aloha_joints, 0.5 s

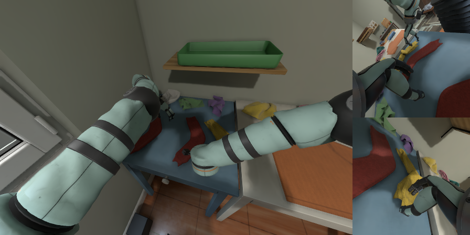R joints 119 23 -115 106 -146 94 -64, 501 -17 765, 8 -4 -100, 89 -44 9, 41, tips 12 12 105, 18 66 105, 3 66 106. L joints 114 11 132 56 51 126 -2, 623 245 842, 0 -1 -100, 13 99 -1, 53, tips 13 -7 105, 18 -72 105, 3 -72 105. Torso joints 146. Base. Head 17 29. Camera 218 28 1259, 68 26 -68, 29 -96 -8
[1.995, 0.187, 2.302, 0.981, 0.896, 2.208, -0.033, 0.65, 0.013, -0.007, 0.105, 0.018, -0.072, 0.105, 0.003, -0.072, 0.105, 2.077, 0.393, -2.010, 1.848, -2.547, 1.633, -1.121, 0.51, 0.012, 0.012, 0.105, 0.018, 0.066, 0.105, 0.003, 0.066, 0.106, 0.146, 0.000, 0.000, 0.000, 0.300, 0.500]

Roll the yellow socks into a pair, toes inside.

[1.993, 0.188, 2.301, 0.975, 0.897, 2.208, -0.029, 0.65, 0.013, -0.007, 0.105, 0.018, -0.071, 0.105, 0.003, -0.072, 0.105, 2.047, 0.379, -2.027, 1.827, -2.567, 1.621, -1.104, 0.51, 0.012, 0.012, 0.105, 0.018, 0.066, 0.105, 0.003, 0.066, 0.106, 0.146, 0.000, 0.000, 0.000, 0.299, 0.500]
